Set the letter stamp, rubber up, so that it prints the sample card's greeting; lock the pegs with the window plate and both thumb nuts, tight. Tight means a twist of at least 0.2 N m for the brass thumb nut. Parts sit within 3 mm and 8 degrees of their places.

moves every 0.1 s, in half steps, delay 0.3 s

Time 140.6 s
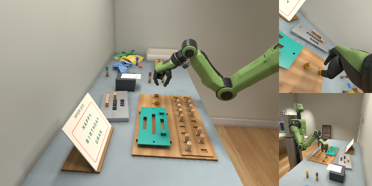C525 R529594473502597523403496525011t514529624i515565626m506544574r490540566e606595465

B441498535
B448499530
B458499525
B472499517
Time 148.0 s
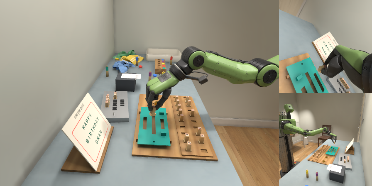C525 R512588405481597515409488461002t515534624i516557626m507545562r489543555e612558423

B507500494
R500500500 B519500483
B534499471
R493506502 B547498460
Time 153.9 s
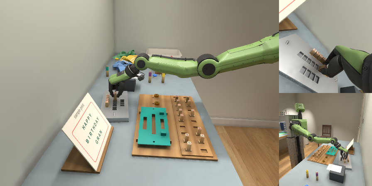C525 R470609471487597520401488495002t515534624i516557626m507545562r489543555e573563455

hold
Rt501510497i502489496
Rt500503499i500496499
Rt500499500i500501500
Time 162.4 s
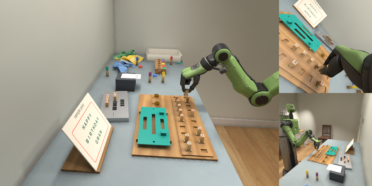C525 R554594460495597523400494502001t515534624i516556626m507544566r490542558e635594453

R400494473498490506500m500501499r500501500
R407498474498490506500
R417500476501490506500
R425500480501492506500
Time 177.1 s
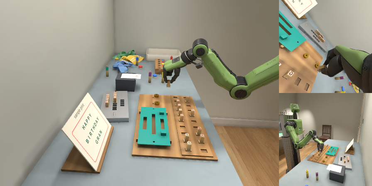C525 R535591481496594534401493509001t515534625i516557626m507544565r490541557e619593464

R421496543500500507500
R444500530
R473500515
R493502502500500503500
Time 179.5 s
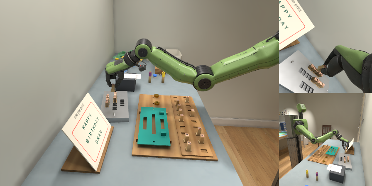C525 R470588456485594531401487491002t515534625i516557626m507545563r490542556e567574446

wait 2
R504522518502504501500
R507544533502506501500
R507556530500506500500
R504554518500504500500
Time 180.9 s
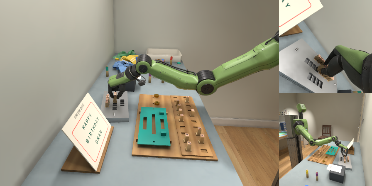C525 R471606462486594532401487495002t515534625i516557626m507545563r490542556e572581449

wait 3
R497502500
R497504500
R498506499
R500506500
R503504500
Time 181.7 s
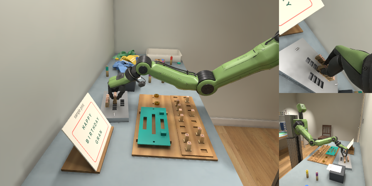C525 R471607462486594532401487495002t515534625i516557626m507545563r490542556e572581449

R503502500
R502504501
R500506500
R497510500
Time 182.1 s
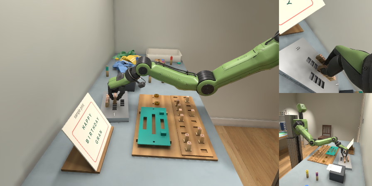C525 R471608462486594532401487495002t515534625i516557626m507545563r490542556e572581449

R496510499498500499500
hold
hold
hold
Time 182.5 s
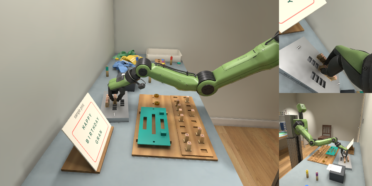C525 R471610462486594531401487495002t515534625i516557626m507545563r490542556e573582449

Rt501508498i501493498
Rt500499500i500499500
Rt500498500i500501500
R500498500t500497500i500502500
R500486500t500497500i499504500
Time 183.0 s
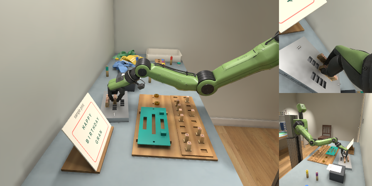C525 R471610462487594531401488495002t515534625i516557626m507545563r490542556e572581449

R500468500t500495500i499508500m500500502r500499502
R503450502500504500500t500497500i499506500m500497504r500499505
R514442505496508499500i500503499m500500505r500499506
R536442515494516498500t500501499m500500504r500499506
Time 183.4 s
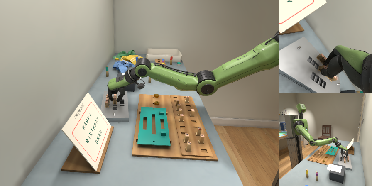C525 R470609462487594531401488495007t515530625i516559626m507545563r490542556e572581449

R563450526494522498500m499502505r500499505
R582468535495526496500m500500506
R591484540496528495500r500500502
R593494539498528493500m500499503
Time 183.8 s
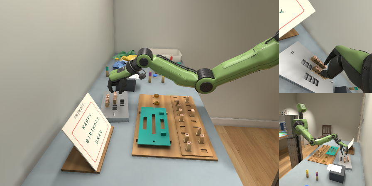C525 R474598463489595530401488501012t515528625i515565625m507544568r490541562e572580451

R595498540499528494500
R595500540501530496500
R595502540502530494500
R593502539503528492500
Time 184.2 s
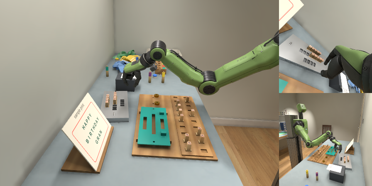C525 R492593471497596528403490521011t515528624i515565625m507544573r490540566e580586460

R590502537505528491500
R582502535506526492500
R570500531506522492500
R542500517
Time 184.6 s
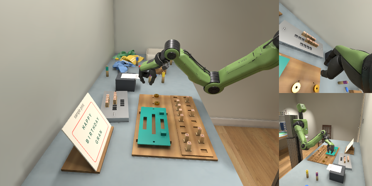C525 R512593479505595529409493540011t515528624i515565625m506543574r490540566e591589471

R515500507502506497500
hold
hold
hold
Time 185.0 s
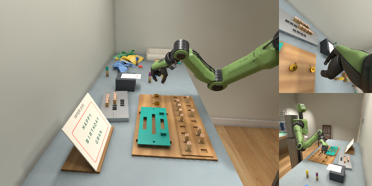C525 R526593484514594531415495553011t515528624i515565625m506543574r490540566e598589479

R500500500500500500500 B494500508
B484500521
R502498497 B473499537
B464498549
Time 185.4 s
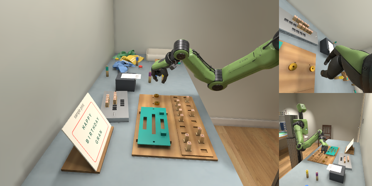C525 R527593485514594531416495554011t515528624i515565625m506543574r490540566e598589479

B456498559
R500500500 B451497565
R500500500500498500500 B448497571
B447497573
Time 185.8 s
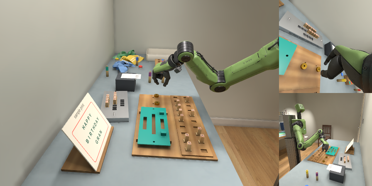C525 R527593472511594533411495545011t515528624i515565625m506543574r490540566e599589474

B449497570
B454497564
B461498555
B471499540
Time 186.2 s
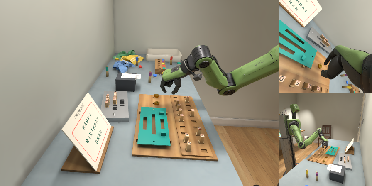C525 R535593448504594534403495525011t515528624i515565625m506543574r490540566e605589464

R497502500 B481499526
R497502500500502500500
R499502502
hold
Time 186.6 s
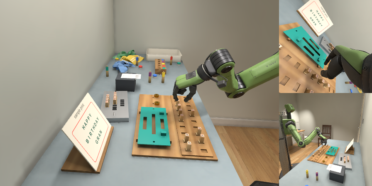C525 R544593431498594535401495509011t515528624i515565625m506543574r490540566e610589458

hold
hold
hold
hold
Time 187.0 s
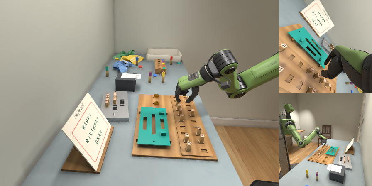C525 R545593430498594535400495508011t515528624i515565625m506543574r490540566e611589458

hold
hold
hold
hold
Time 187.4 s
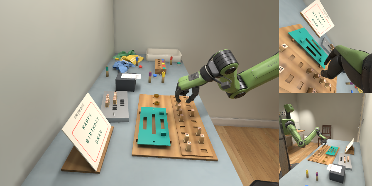C525 R545593429498594535400495508011t515528624i515565625m506543574r490540566e611589458

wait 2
R501524498t500499500i499501500
R500550497497500500500
R500558497496500499500i500501500
R500552497
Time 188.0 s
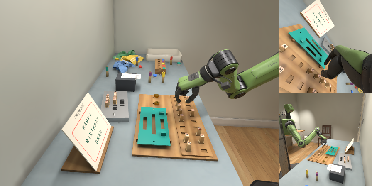C525 R545593429498594534400495508011t515528624i515565625m506543574r490540566e611589457

R500544497497498500500
R501538498
R500530500497500500500
R500522500
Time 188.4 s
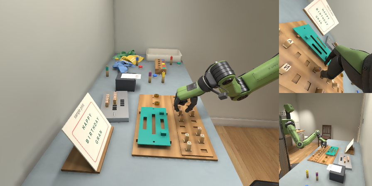C525 R545605429498595532400496507012t515528624i515566625m506543574r490540566e615592459

R500512500
R501504498
hold
hold
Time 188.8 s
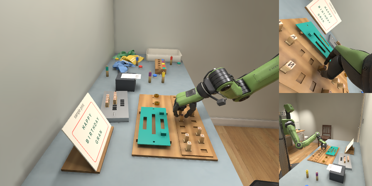C525 R545611429498595531400496507012t515528624i515566625m506543574r490540566e618594461

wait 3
Rt500504500i500496500
hold
Ri500496500
Rt500503500i500496500
R500500500i500496500
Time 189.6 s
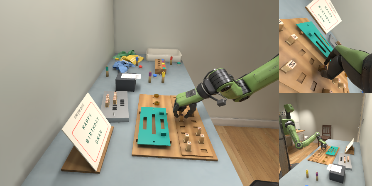C525 R545611429498595531400496507011t515528624i515565625m506543574r490540566e618595461

Rt500503500i500496500
Rt500503500i500496500
Rt501500500i500499500
Rt501505499i501494498m500500499r500500499
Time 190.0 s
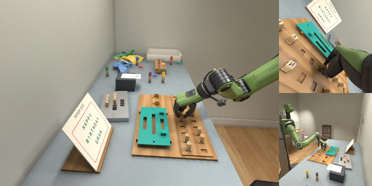C525 R545611429498595531400496507004t515533624i516560625m506543574r490540566e618594461

Rt501511497i502489496m500500497r500500497
Rt501514495i502487495
Rm500500497r500500497
R500488500t501514495i502487495m500500497r500500497
